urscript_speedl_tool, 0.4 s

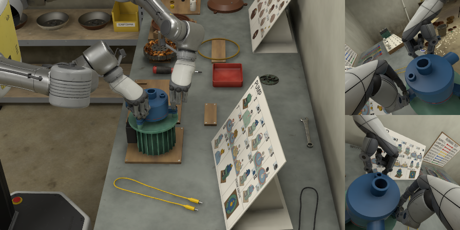R -150 1073 1472, 7 99 9, 78 0 -63, 3, tips 16 36 133, 21 62 135, 7 47 71, -11 45 63. L -37 1073 1526, -12 99 3, 15 -1 99, 3, tips 16 -37 134, 18 -65 135, 7 -47 72, -11 -45 63. Base. Camera 1246, -2 59 81, 100 4 0

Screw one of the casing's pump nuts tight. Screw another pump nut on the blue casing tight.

speedl(in_tool([0.000, 0.002, 0.001, 0.16, -0.01, -1.31]), a=5) # right
rq_move(241) # right
set_thumb([-0.003, -0.007, 0.002]) # right
set_index([-0.005, 0.005, 0.003]) # right
set_middle([-0.002, 0.000, 0.023]) # right
set_ring([0.000, -0.005, 0.020]) # right
speedl(in_tool([0.001, -0.001, -0.001, 0.17, -0.01, -1.33]), a=5) # left
rq_move(241) # left
set_thumb([0.000, 0.009, 0.003]) # left
set_index([-0.001, -0.006, 0.001]) # left
set_middle([0.000, 0.000, 0.021]) # left
set_ring([0.000, 0.002, 0.020]) # left
set_base([0.000, 0.000, 0.000])
